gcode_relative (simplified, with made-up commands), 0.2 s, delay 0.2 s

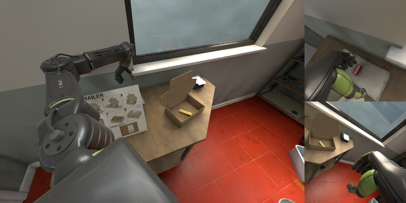R 436 -198 425, 13 11 -99, 74 65 17, 37, tips 15 21 124, 21 73 125, 4 73 125, -12 74 122, -28 76 109. L 392 626 216, 29 -12 -95, 53 -81 26, 70, tips 15 -4 124, 21 -89 126, 4 -89 125, -13 -90 121, -27 -88 110. Base. Head 46 46. Camera 78 59 641, 48 50 -72, 72 -70 0

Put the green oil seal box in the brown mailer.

T1 G91 G1 X0.0 Y0.0 Z0.0 A0.0 B0.0 C0.0 S37.8
T2 G91 G1 X-34.5 Y21.1 Z-25.6 A2.9 B2.9 C4.6 S70.0
